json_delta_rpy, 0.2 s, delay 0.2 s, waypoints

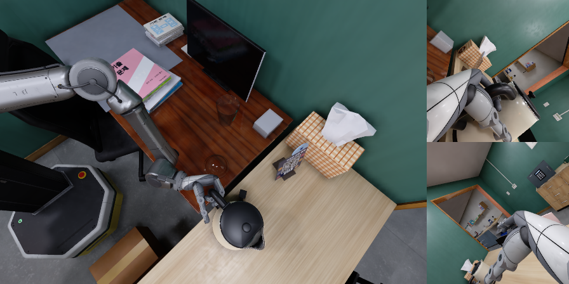R 680 -31 375, -8 100 -5, 99 9 11, 104, tips 9 -10 133, 25 112 135, 7 113 135, -11 113 131. L 678 634 142, 99 -15 0, -15 -99 0, 24, tips 9 10 133, 21 -33 108, 5 -27 76, -12 -27 78. Camera 696 566 780, -28 28 -92, 69 72 1

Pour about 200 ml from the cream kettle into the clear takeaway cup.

{"right": {"position": {"x": -0.1, "y": 0.1, "z": 0.0}, "rotation": {"roll": 0.0, "pitch": -0.1, "yaw": 0.0}}, "left": {"position": {"x": 2.6, "y": 0.3, "z": -0.7}, "rotation": {"roll": 0.0, "pitch": 0.2, "yaw": 0.0}, "thumb": {"thumb_x": 0.1, "thumb_y": -0.4, "thumb_z": 0.2}, "index": {"index_x": -1.0, "index_y": 1.0, "index_z": -5.0}, "middle": {"middle_x": -1.0, "middle_y": 0.0, "middle_z": -6.0}, "ring": {"ring_x": -1.0, "ring_y": -1.0, "ring_z": -1.0}}}
